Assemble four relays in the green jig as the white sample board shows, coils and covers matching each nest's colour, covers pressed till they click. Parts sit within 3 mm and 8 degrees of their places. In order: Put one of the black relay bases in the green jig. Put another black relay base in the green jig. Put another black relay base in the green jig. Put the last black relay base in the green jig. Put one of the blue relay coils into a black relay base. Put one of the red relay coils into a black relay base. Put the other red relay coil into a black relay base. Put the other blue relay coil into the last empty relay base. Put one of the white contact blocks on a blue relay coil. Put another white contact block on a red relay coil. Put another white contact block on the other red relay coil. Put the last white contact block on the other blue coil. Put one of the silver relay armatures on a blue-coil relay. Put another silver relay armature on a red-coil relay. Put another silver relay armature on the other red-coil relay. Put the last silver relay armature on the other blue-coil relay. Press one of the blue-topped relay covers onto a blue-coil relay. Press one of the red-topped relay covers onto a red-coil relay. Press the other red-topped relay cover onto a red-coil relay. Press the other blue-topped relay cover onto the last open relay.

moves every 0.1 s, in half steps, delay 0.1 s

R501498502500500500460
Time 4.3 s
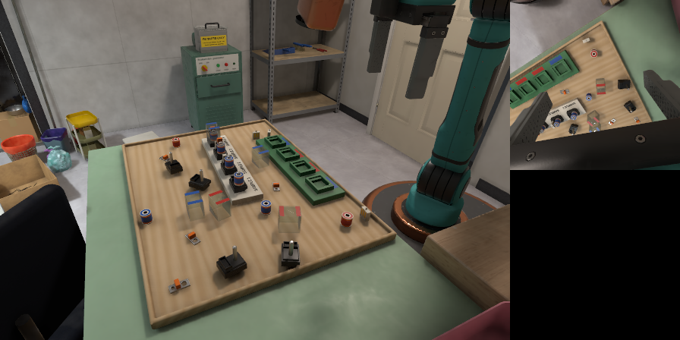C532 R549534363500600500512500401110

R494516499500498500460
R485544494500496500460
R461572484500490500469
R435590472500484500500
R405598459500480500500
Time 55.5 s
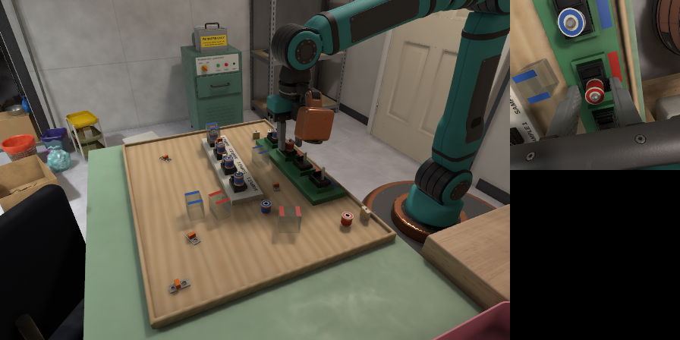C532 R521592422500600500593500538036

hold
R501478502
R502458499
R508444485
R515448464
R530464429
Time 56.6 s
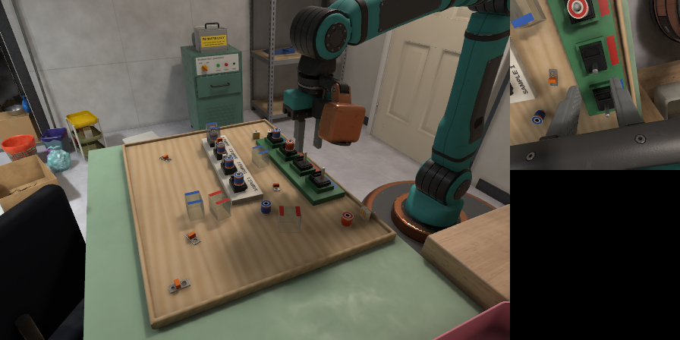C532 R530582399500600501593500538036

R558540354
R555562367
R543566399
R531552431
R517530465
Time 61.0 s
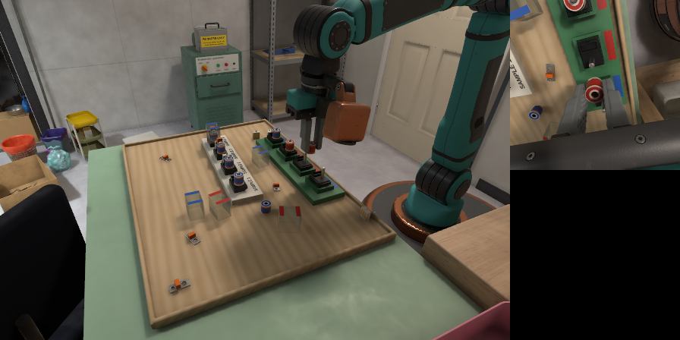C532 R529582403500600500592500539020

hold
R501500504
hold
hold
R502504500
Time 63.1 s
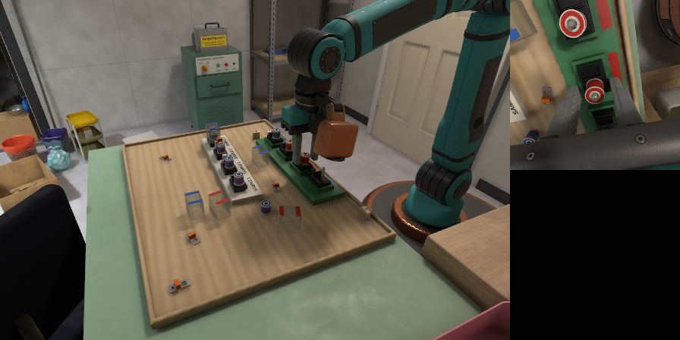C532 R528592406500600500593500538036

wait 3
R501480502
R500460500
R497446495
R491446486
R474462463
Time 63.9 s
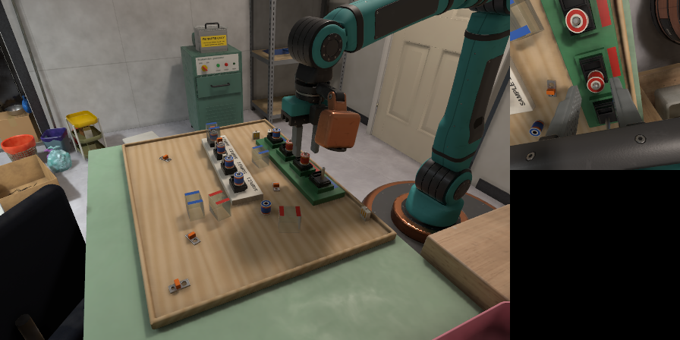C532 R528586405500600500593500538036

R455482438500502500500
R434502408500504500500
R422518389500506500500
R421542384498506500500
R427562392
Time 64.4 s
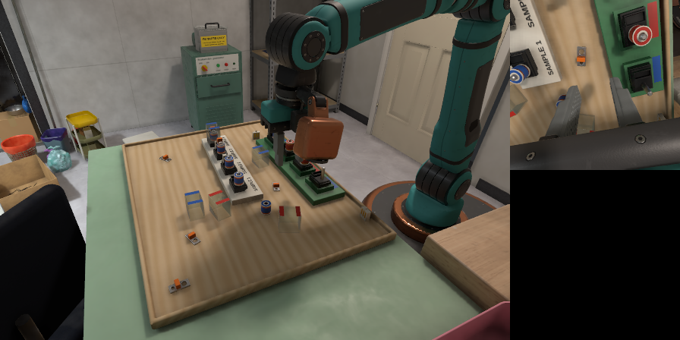C532 R515584388500600501594500535036

R446562419498504501500
R464548446
R482526473
hold
hold
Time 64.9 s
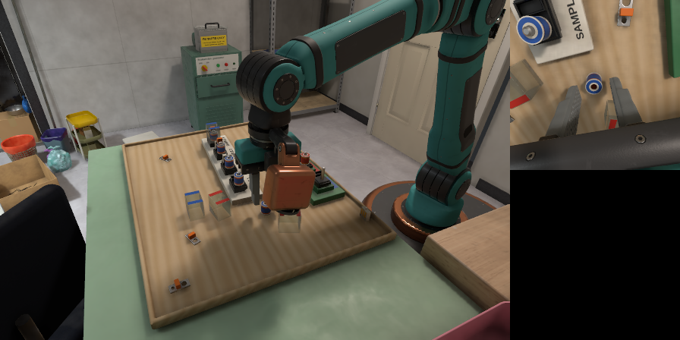C532 R505596373500600500594500533036

R501498502500500500500
hold
hold
R501510502
R501520502
R501526502
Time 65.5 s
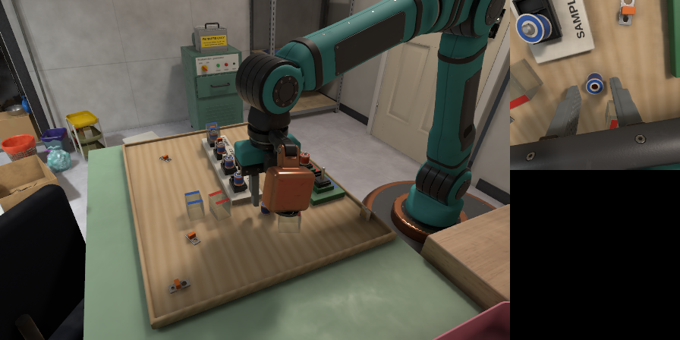C532 R505596373500600500594500533036

R502520500
R502510500
hold
hold
R501498502
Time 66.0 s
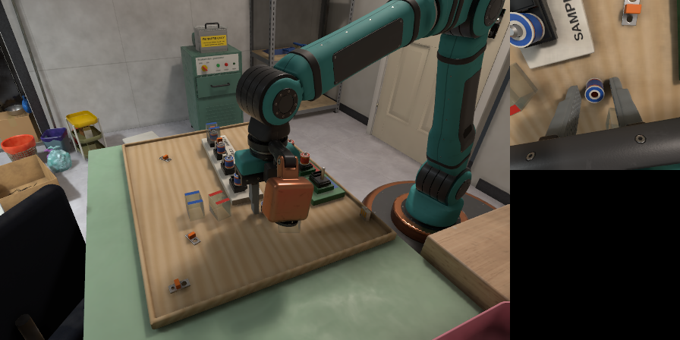C532 R505601373500600500594500533036

hold
R501498502500500500479
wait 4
R501496502500500500494
hold
hold
hold
R503480503
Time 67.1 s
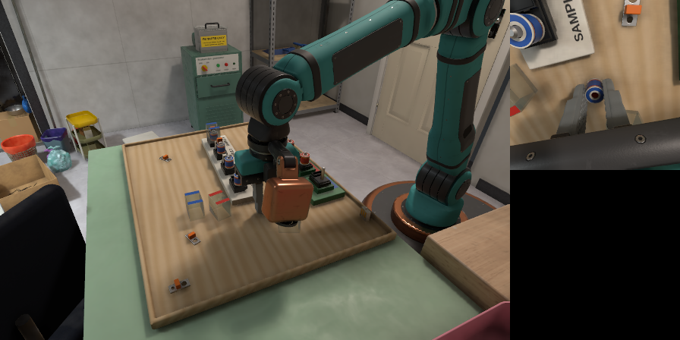C532 R505601373500600500594500533020

R509458506
R529426517
R555406530
R585408547
R609430559
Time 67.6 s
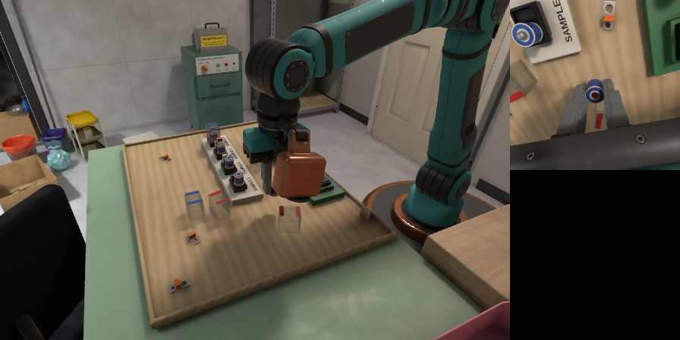C532 R511589376500600500594500533020

R616460565
R609482561
R583498547
R556504532
R531504518
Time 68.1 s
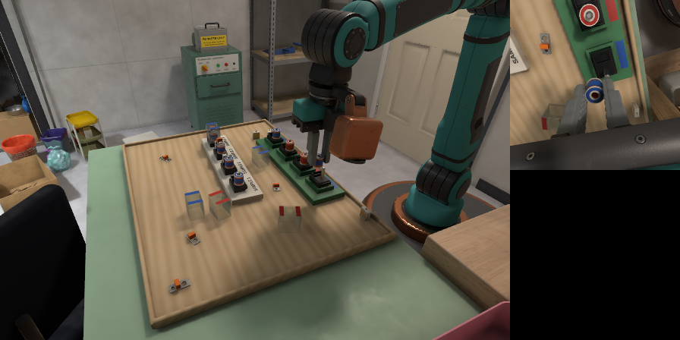C532 R533582388500600500594500533020

hold
hold
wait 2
R501504502
R501510502
R501518502
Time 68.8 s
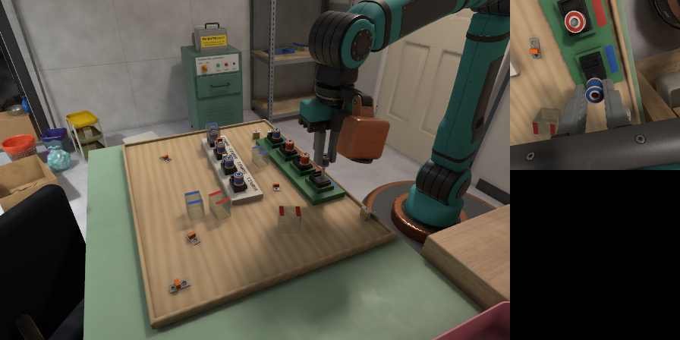C532 R535583389500600500594500533020

R502524500
R502530500
R501532502
R501526502
R501520502
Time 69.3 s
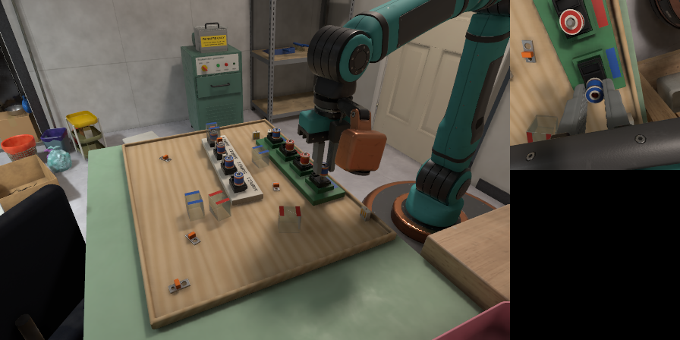C532 R535589389500600500594500533020

hold
hold
hold
R501498502500500500515
hold
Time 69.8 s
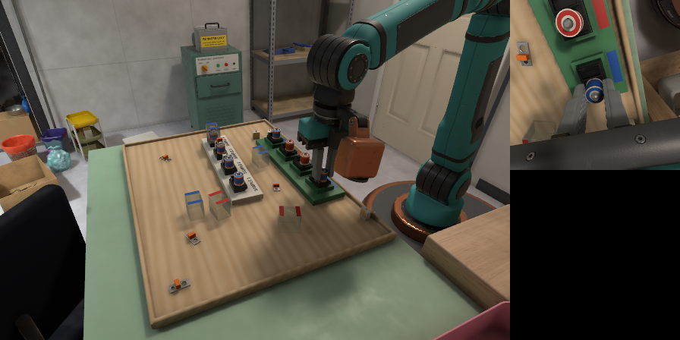C532 R535592389500600500594500533020

hold
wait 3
R502478500
R499456504
R490436514500510502500
R476432529500522502500
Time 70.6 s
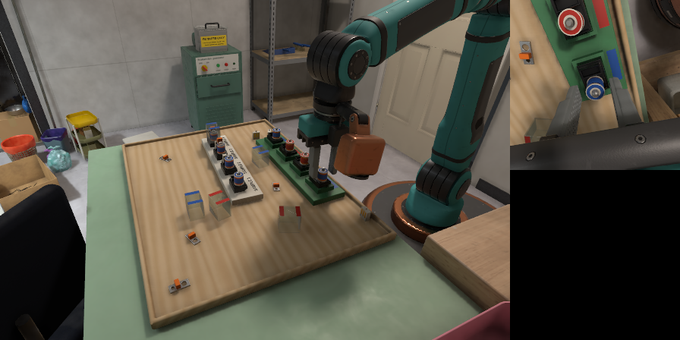C532 R535589389500600500594500533035

R449450556500544500500
R423474578498562500500
R404492600500578500500
R393496612500588500500
R387496617500594500500
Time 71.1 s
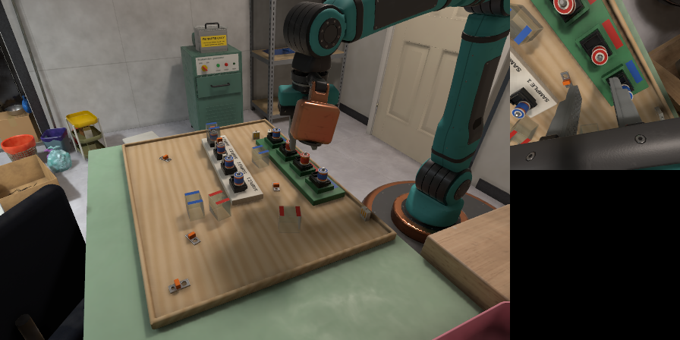C532 R523580402500600500600500499035

R385498618500594500500
R387498619501594502500
R387498619501594502500
R387498619502594500500
R385498618502594500500
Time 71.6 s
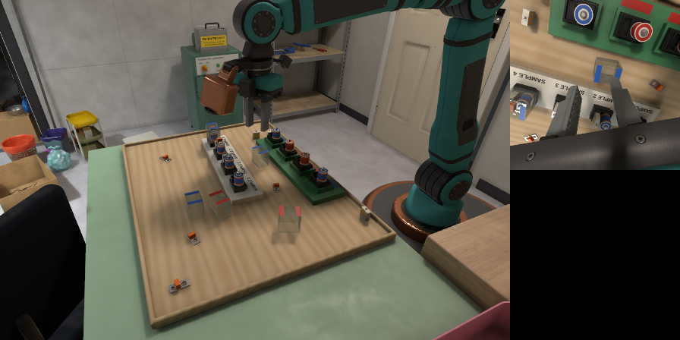C532 R498580427500600499575499434035

R385500618502594500500
R388500615501592502500
R403508602502580500500
R423520582502564500500
R450546554502542500500
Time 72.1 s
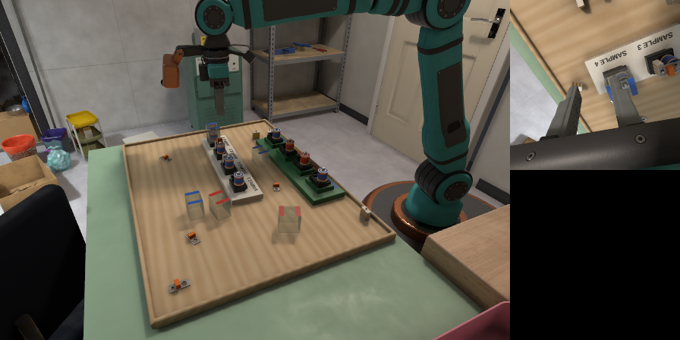C532 R473580452500600499515499401035

R473566528501524502500
R489566510
R497552503
R500530500
R502512500
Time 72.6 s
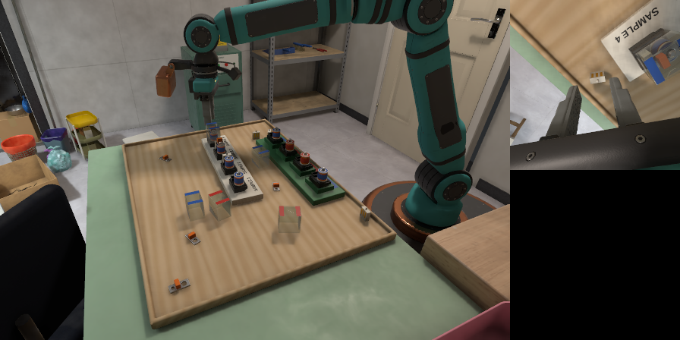C532 R466592459500600500495500400035

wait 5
R502496499
hold
hold
hold
R501498496500506500496
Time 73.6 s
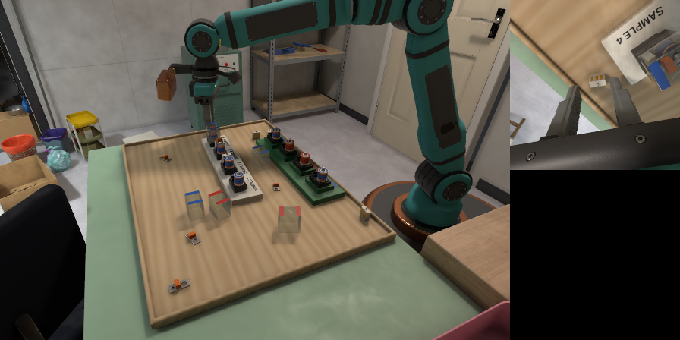C532 R466594459500600500495500400035

R501500494500510500500
R501514494
R501526496
R502530499500502500500
R502526499
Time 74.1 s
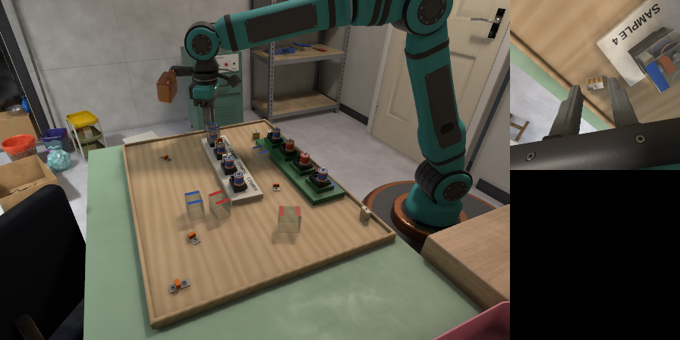C532 R466596458500600500491500400031

hold
R502506500
hold
hold
hold
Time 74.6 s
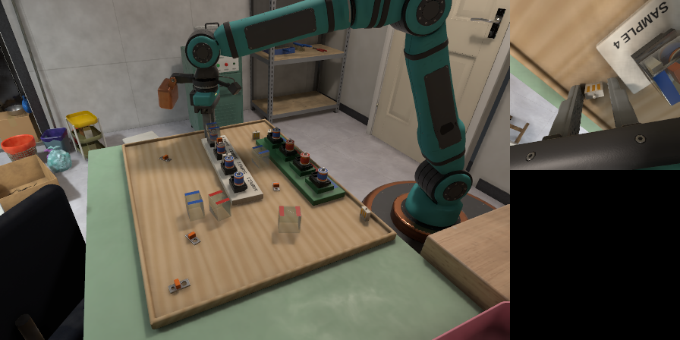C532 R466600458500600500490500401031

R502496500500500500484
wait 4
R502498500500500500494
hold
hold
R500478498
R502456499
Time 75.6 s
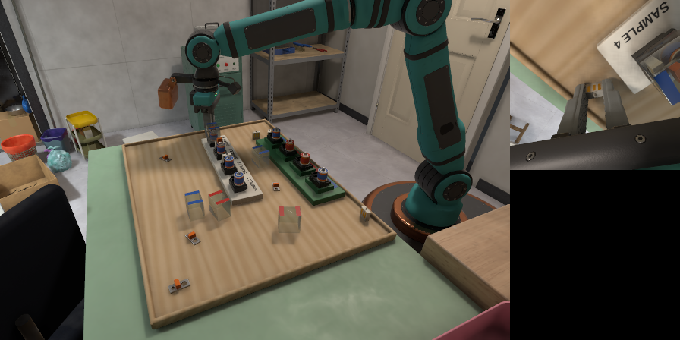C532 R466600458500600500490500401019

R509428496500504500500
R522416495500514500500
R549430485500532500500
R580458474500552500500
R614482462500572500500
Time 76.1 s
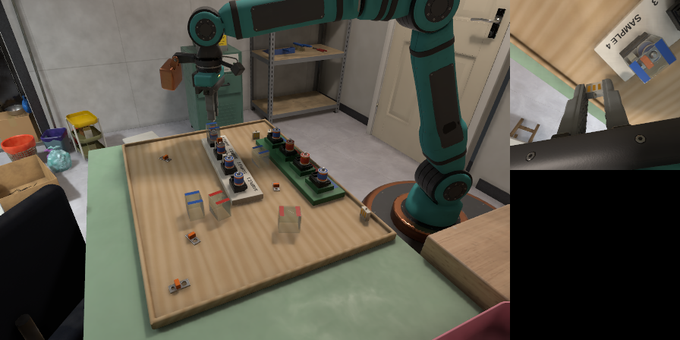C532 R471586456500600500478500402019

R636492455500588500500
R647496453500596500500
R645498453500596498500
R627498461500584498500
R601500467500566498500
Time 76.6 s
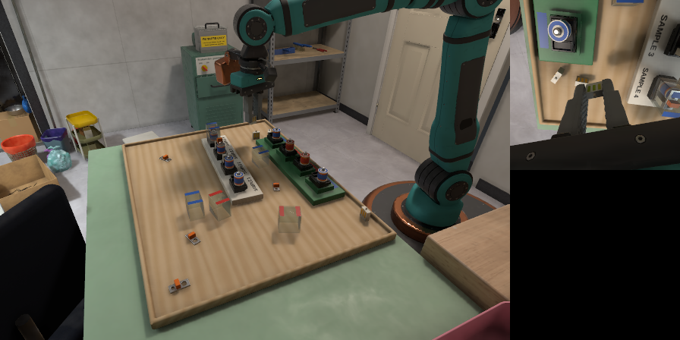C532 R500585446499600500422500437019

R565508479498542500500
R535514490498522500500
R515512497
hold
hold
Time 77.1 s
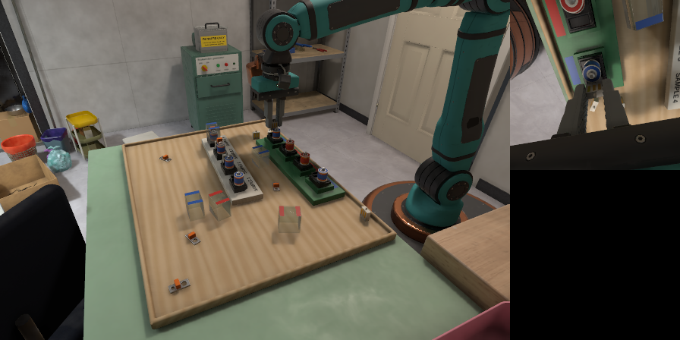C532 R511587443500600500409500459019

hold
R500504500
R500512500
R500516500
R502514500
R504512501
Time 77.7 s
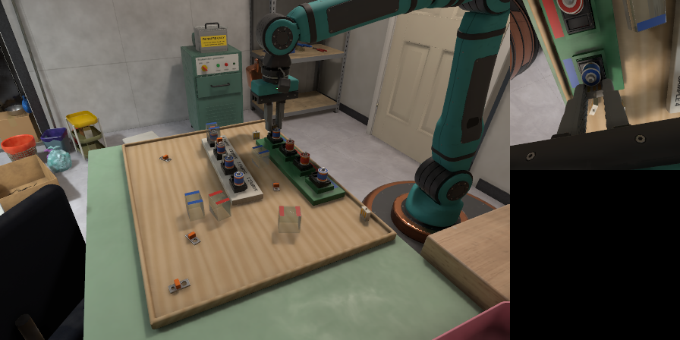C532 R511590443500600500409500459019

R504510501
R502508500
hold
hold
R500500500500502500510
R500500500500502500509
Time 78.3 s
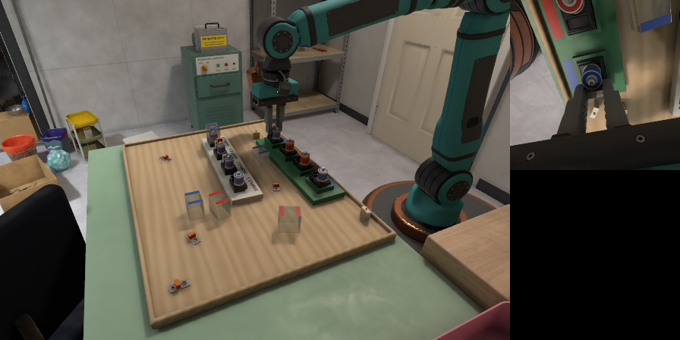C532 R512591443500600500409500459019

hold
hold
hold
hold
R502482500
R501464502
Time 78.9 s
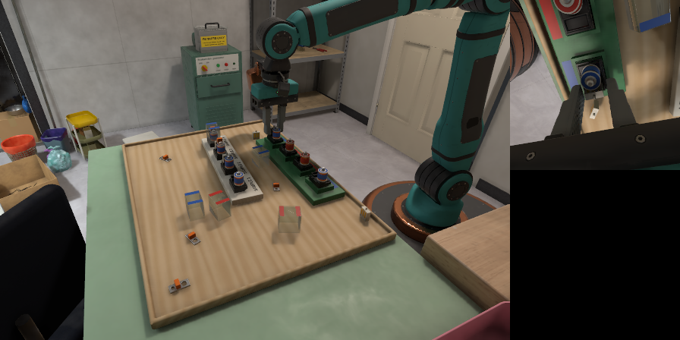C532 R511592443500600500408500460028

R499450506
R493450513500504500500
R473470528500514500500
R456498545500524500500
R445532557500528500500
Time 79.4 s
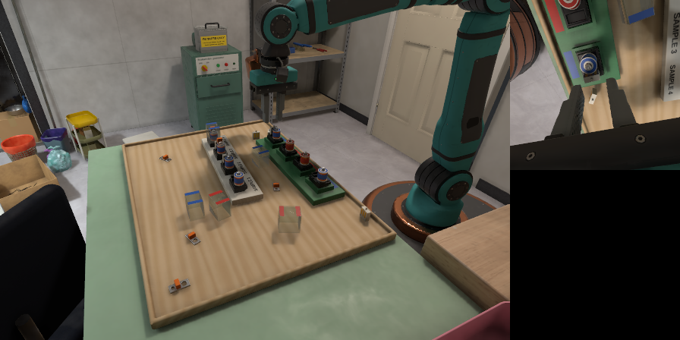C532 R510583444500600500407500462028

R450554554500528500500
R466556539500520500500
R482542522
R494522509502504500500
hold
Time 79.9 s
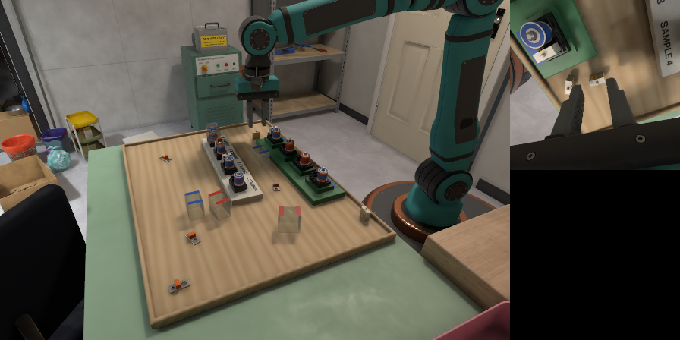C532 R500593454500600499402500479028

hold
R502498500
hold
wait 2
R500498498500494500503
R500498498500490500500
